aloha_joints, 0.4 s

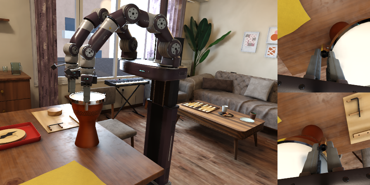R joints -11 42 26 74 0 38 -162, 515 -97 289, 0 0 -100, -11 -99 0, 18. L joints -13 41 27 73 1 39 162, 514 84 292, 0 -1 -100, -51 -86 1, 17. Torso joints 885. Base. Camera 945 935 575, -65 -72 -24, -75 65 8
[-0.226, 0.719, 0.473, 1.267, 0.009, 0.679, 2.826, 0.18, -0.200, 0.727, 0.457, 1.287, 0.004, 0.666, -2.831, 0.19, 0.885, 0.000, 0.000, 0.000]

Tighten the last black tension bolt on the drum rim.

[-0.226, 0.722, 0.470, 1.263, 0.012, 0.684, 2.865, 0.00, -0.197, 0.724, 0.460, 1.290, 0.014, 0.661, -2.882, 0.00, 0.885, 0.000, 0.000, 0.000]
